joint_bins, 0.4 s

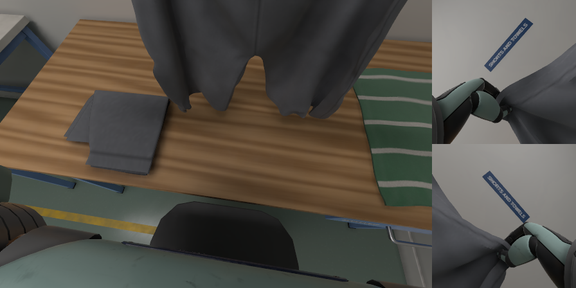R joints 103 61 -29 126 103 -139 118, 471 -148 1301, 64 0 -77, 77 0 64, 0, tips 12 37 102, 14 50 105, 4 50 105. L joints 101 60 -27 125 102 -140 116, 475 154 1301, 64 0 -77, -77 0 -64, 0, tips 13 -37 102, 15 -50 105, 4 -48 104. Torso joints 203. Base. Head 8 55. Camera 151 10 1301, 41 8 -91, 14 -99 -2

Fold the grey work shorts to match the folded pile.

129 128 127 127 128 128 128 0 128 128 128 128 127 128 128 128 128 128 128 128 128 129 128 128 0 128 128 128 128 128 128 128 128 128 128 128 128 128 128 128
